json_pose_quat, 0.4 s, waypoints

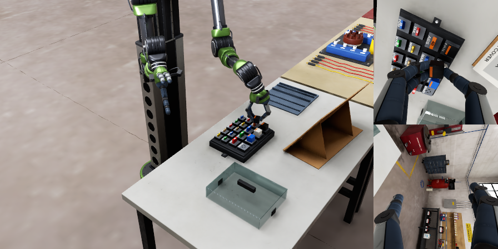R 504 -469 1258, 85 -49 -17, 15 -8 99, 126, tips 0 -75 146, 12 74 147, -12 74 147. L 563 6 955, -4 -1 -100, 92 39 -5, 22, tips 0 21 144, 12 -18 146, -12 -18 146. Base. Camera 1425 -1189 1966, -61 54 -58, 68 73 -4
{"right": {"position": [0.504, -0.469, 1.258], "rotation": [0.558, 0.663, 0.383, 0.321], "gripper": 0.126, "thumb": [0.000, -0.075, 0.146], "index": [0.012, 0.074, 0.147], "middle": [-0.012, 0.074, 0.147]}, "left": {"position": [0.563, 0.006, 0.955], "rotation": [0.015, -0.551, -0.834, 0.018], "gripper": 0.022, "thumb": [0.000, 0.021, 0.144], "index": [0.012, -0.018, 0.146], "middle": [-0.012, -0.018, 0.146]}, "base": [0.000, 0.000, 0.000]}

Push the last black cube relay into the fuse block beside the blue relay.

{"right": {"position": [0.503, -0.468, 1.259], "rotation": [0.558, 0.662, 0.383, 0.321]}, "left": {"position": [0.592, -0.101, 0.946], "rotation": [0.014, -0.650, -0.759, 0.018], "gripper": 0.007, "thumb": [0.000, -0.002, 0.134], "index": [0.012, 0.000, 0.138], "middle": [-0.012, 0.003, 0.138]}}
